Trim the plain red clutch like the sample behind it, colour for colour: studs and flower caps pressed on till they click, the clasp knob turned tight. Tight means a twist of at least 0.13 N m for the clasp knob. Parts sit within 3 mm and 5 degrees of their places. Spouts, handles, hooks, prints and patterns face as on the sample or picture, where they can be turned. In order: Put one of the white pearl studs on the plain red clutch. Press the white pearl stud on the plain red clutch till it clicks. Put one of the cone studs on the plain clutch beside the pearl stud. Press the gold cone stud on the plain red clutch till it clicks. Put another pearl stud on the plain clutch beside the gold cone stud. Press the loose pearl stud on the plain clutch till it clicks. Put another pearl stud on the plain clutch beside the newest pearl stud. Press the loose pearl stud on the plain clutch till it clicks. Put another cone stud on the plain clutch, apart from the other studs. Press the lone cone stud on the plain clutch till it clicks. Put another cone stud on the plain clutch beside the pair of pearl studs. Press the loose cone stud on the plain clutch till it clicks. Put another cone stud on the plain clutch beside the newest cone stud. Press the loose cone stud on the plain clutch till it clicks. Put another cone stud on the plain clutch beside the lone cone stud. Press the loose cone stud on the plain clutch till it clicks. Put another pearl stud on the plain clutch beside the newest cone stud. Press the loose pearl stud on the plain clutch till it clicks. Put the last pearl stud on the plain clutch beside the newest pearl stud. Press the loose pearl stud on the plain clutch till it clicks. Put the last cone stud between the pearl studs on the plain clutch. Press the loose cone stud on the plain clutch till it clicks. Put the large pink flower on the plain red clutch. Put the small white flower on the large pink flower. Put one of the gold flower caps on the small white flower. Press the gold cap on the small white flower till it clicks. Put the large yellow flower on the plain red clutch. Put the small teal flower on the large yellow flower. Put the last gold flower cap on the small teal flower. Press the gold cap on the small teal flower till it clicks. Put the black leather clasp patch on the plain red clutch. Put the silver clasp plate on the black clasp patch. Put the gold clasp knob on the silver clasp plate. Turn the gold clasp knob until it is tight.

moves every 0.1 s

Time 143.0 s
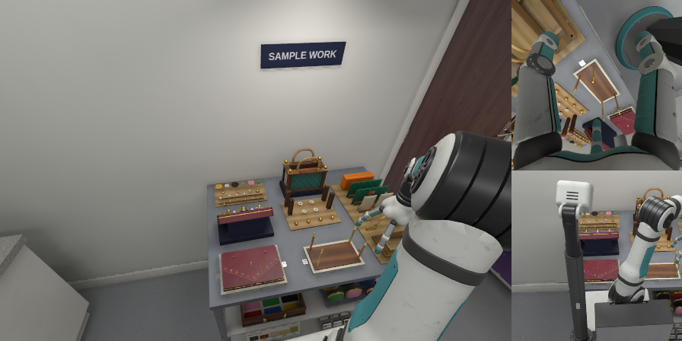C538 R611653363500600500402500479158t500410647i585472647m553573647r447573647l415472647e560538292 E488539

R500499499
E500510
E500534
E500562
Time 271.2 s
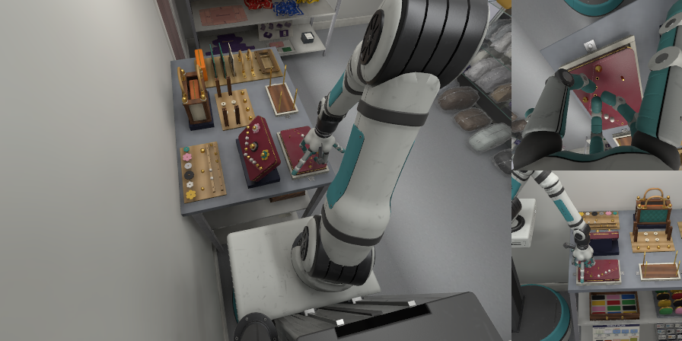C560 R558683373500600500455500589023t500479641i613463629m511514639r489515640l389464631e549536315 E488560

Rt500436513m536550515r462553513
Rt500447504m533547506r467545506
Rt500466496m521529498r479529498
Rt500484496m512516496r489516496
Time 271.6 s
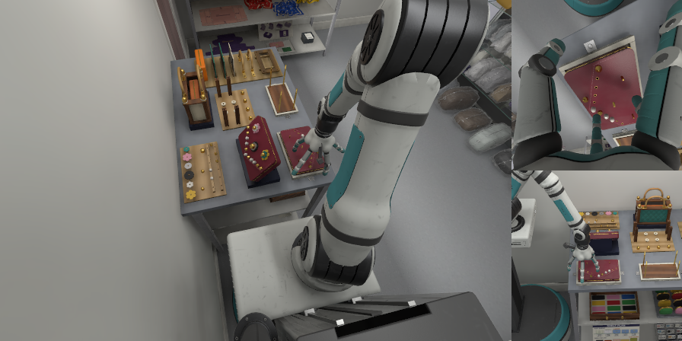C560 R558683373500600500455500589145t500416648i613463629m546564650r454564650l389464631e549536315 E488560

Rt500491497m508511496r492511496
Rt500496499
hold
Rt500509500m499499499r501499499l498499498
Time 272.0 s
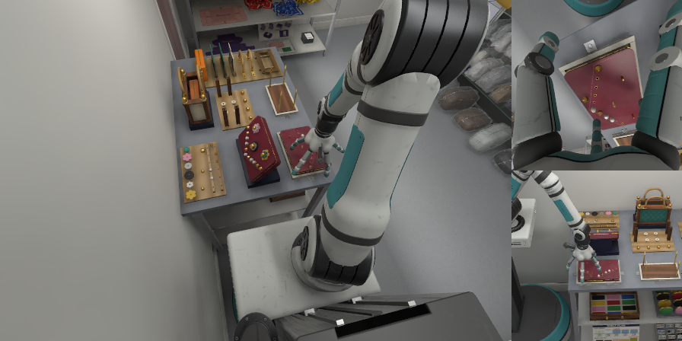C560 R558683373500600500455500589158t500411647i613463629m553572647r447573647l389464631e549536315 E488560

R501499499499499499500t500513500m497495500r504495500
R501498500498499498500t500512500m495493500r505492500
R501497501498499498500t500508500m494492500r506492500l499500499
R501497501497499498500t500505500m494492500r506492500
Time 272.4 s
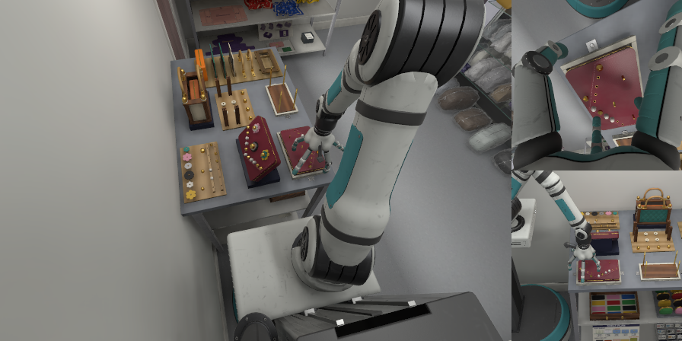C560 R558682373502600497454503589138t500426647i613463629m546563647r454563647l388463630e548537316 E488560

R502497501496498497500t500504500m494492500r506492500
R502497502496498497500t500504500m494491500r506491500
R502498502497498497500t500505500m493491500r507491500
R502498502497498497500t500506500m493491500r507491500
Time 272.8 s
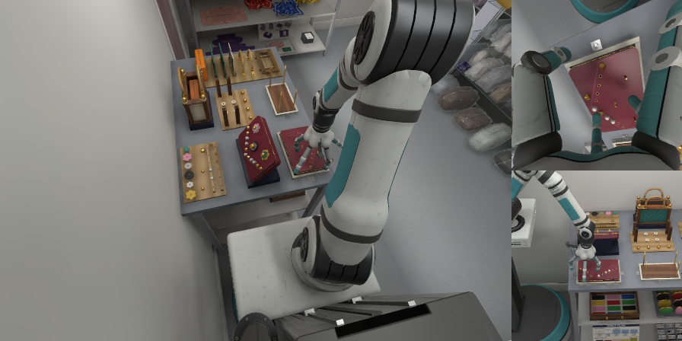C560 R559681374507599492451510587117t500431647i613463629m538553647r462553647l389464631e547538318 E488560

R502498502496498497500t500507500m494491500r507491500
R502498502496499497500t500507500m494491500r506491500
R502499503496499497500t500507500m493491500r507490500
R502499503496498497500t500508500m493491500r507490500
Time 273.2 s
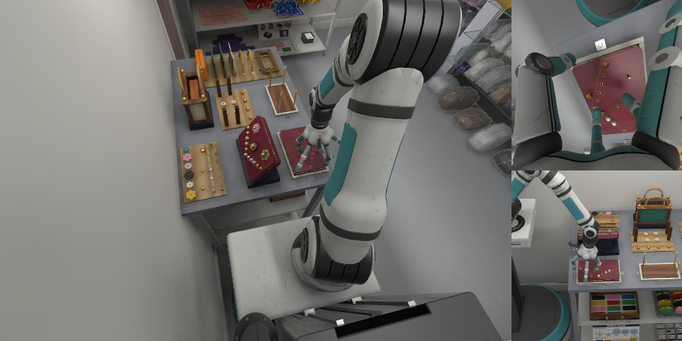C560 R560681375512598486450518585094t500440647i613463629m531542647r470542647l389464631e547539320 E488560

R502499503497498497500t500508500m493491500r507490500
R503499502497498497500t500508500m493490500r507490500
R503499502496499497500t500509500m493490500r507490500
R502499502496499497500t500510500m493490500r507491500
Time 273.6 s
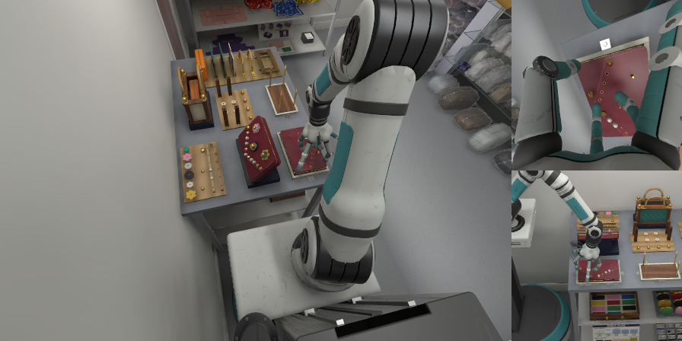C560 R561681377516597481449525583068t500451647i613463629m523531647r478530647l389464631e546541323 E488560

R502499502496498498500t500511500m493490500r507491500
R502499503496498498500t500511499m496495499r504495499
R502499503496498497500t500511499m496495499r503495499
R502500503496498497500t500511500r502497500
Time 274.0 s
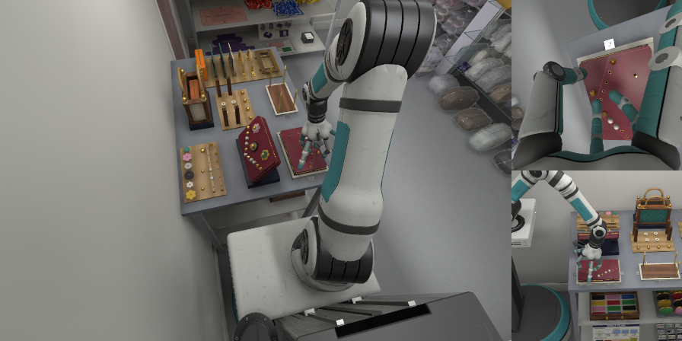C560 R562681378521595476448532579046t500465646i613463629m517523646r483523646l389464631e545543326 E488560

R502500502496499497500t500507500m499499500r501499500
R503499502496499497500t500511496i498501502m493490496r507490496l501500500
R503500502496498498500t500501500i499500500m500499500r500499500l499499498
R502500503497498498500t500501500m500499500r500499500l498499498
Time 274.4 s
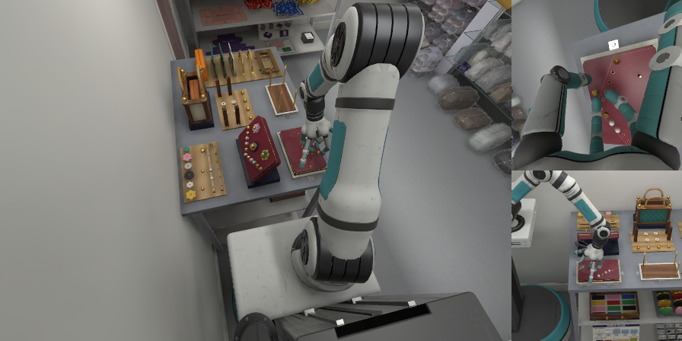C560 R563681379525592471447538576033t500473645i611464631m514519645r486519645l391465633e544546330 E488560

R502499502496498497500t500510496i498501502m496494497r504494497l498499498
R502499502496498497500t500500501i502500499m502503501r498503501l496499496
R502500502496499498500t500498502l496499496
R502500503496499498500l496499496
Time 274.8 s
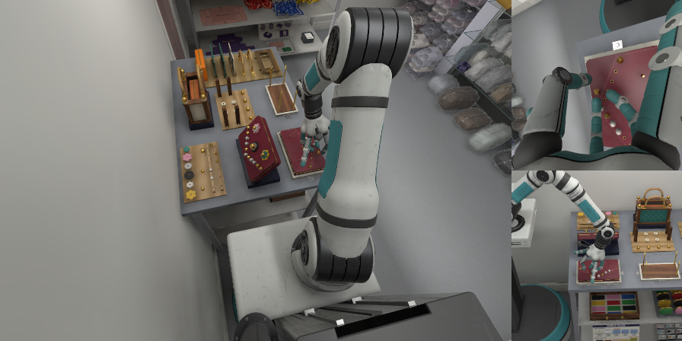C560 R564681380529590466447544572036t500474646i613464629m515520646r485520646l390464632e544549332 E488560

R503501503496499497500
R503500503496498497500
R502500502496498498500
R502500502496499498500
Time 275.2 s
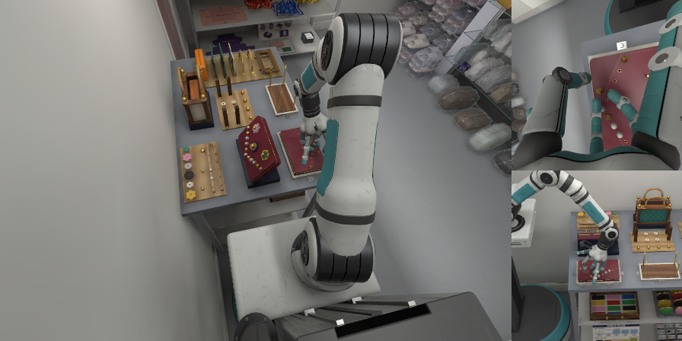C560 R565681382533586461447551568039t500473647i613464629m516522646r484522647l390464632e543552336 E488560

R502501502496499498500
R502501502496498497500
R503501502496498497500
R502501503496499498500
